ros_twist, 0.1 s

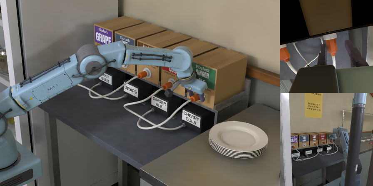R 725 -357 178, 44 1 -90, 0 -100 0, 44. Base. Camera -558 -1386 992, 62 64 -45, 72 -69 2

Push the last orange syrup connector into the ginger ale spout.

twist: {linear: {x: -0.046, y: -0.004, z: 0.117}, angular: {x: 0.00, y: 0.00, z: 0.00}}
gripper: {position: 0.044}
cmd_vel: {linear: {x: 0.000, y: 0.000}, angular: {z: 0.00}}
